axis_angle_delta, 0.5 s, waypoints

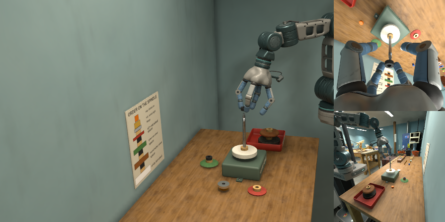R 496 152 270, 26 22 -94, 4 97 23, 64, tips 0 -54 158, 54 0 158, 0 29 161, -30 0 161. Base. Camera 217 1485 724, 41 -86 -32, -91 -40 -8

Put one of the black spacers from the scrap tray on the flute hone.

position: 0.1 0.6 -0.6; rotation: 0.68 -0.69 0.25 0.4; gripper: 4.9; thumb: 0.0 0.0 0.0; index: 0.0 0.0 0.0; middle: 0.0 -0.9 -0.3; ring: 1.0 0.0 -0.3
